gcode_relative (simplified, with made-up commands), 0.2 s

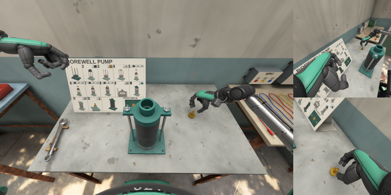R 461 -259 78, -4 8 -100, 87 50 0, 26, tips 15 26 124, 24 67 125, 6 67 125, -10 40 67, -22 39 60. L 406 290 334, -32 -44 -84, -82 58 1, 18, tips 17 -24 107, 17 -70 108, 6 -44 74, -10 -40 66, -21 -39 60. Base. Head 0 45. Camera 99 0 554, 68 0 -74, 0 -100 0

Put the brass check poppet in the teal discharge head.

T1 G91 G1 X0.1 Y1.1 Z-12.3 A0.0 B0.0 C0.0 S26.5
T2 G91 G1 X0.0 Y0.0 Z0.0 A0.0 B0.0 C0.0 S17.8
